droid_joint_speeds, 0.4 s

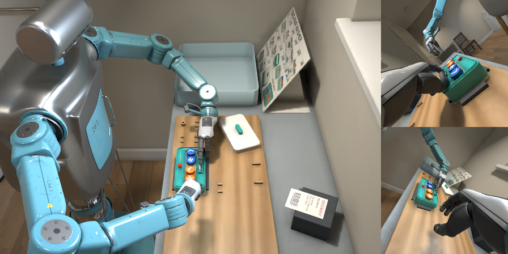R joints 102 69 -118 112 130 -29 -54, 431 -214 130, 0 25 -97, 41 88 22, 33, tips 15 23 125, 24 71 125, 6 71 125. L joints 66 38 -85 83 133 -40 -83, 468 50 52, 0 -43 -90, -1 90 -43, 0, tips 33 -78 95, 29 -112 121, 5 -40 64. Torso joints 308. Base. Camera 513 -891 1067, -7 73 -68, 100 5 -5

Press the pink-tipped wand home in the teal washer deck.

[0.00, 0.00, 0.00, 0.00, 0.00, 0.00, 0.00, 0.65, 0.000, 0.000, 0.000, 0.000, 0.000, 0.000, 0.000, 0.000, 0.000, 0.17, 0.03, -0.12, 0.13, -0.13, 0.07, 0.26, 1.00, 0.000, 0.000, 0.000, -0.001, 0.003, 0.001, 0.000, 0.000, 0.000, 0.000, 0.000, 0.000, 0.000]
